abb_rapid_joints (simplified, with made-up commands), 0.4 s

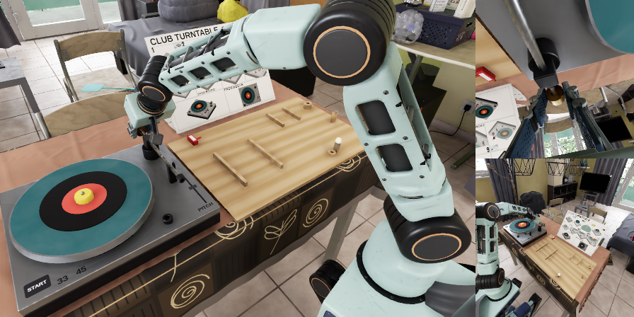R joints -38 28 -24 93 -19 26 46, 692 150 125, 64 -11 -76, 18 98 1, 31. Torso joints 147. Base. Camera 39 476 583, 52 -58 -63, -73 -69 2
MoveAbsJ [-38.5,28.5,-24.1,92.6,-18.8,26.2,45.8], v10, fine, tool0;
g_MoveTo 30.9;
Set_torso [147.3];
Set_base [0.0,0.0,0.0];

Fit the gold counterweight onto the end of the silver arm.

MoveAbsJ [-42.2,26.1,-26.5,96.7,-20.9,25.4,48.8], v50, fine, tool0;
g_MoveTo 0.0;
Set_base [-0.1,-0.1,0.0];
